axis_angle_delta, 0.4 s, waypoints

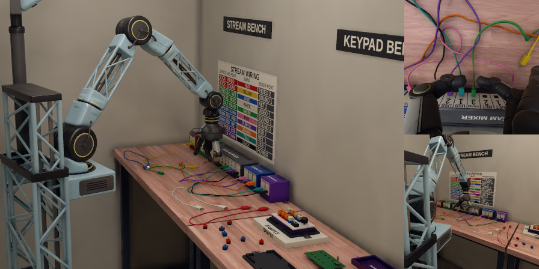R 709 -6 73, 2 0 -100, 25 97 0, 20, tips 0 -23 157, 30 124 157, 0 20 160, -30 125 157. Base. Camera -899 -2158 818, 57 79 -23, 81 -58 1

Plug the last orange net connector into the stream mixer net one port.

position: 0.3 14.4 -1.8; rotation: 0.08 0.18 -0.98 5.7; gripper: 2.0; thumb: 0.0 0.0 0.0; index: 0.0 0.0 0.0; middle: 0.0 0.0 0.0; ring: 0.0 0.0 0.0
base: 0.0 0.0 0.0
